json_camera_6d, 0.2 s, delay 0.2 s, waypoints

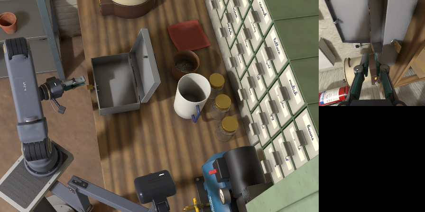R -316 -100 1578, 83 -31 46, -30 45 84, 14. Camera 2393, 9 -42 -90
{"arm": {"position": [-0.316, -0.100, 1.578], "rotation": [0.473, 0.834, -0.283, -0.296, 0.453, 0.841], "gripper": 0.014}}

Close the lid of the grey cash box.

{"arm": {"position": [-0.249, -0.145, 1.545], "rotation": [0.405, 0.882, -0.243, -0.556, 0.448, 0.700], "gripper": 0.042}}
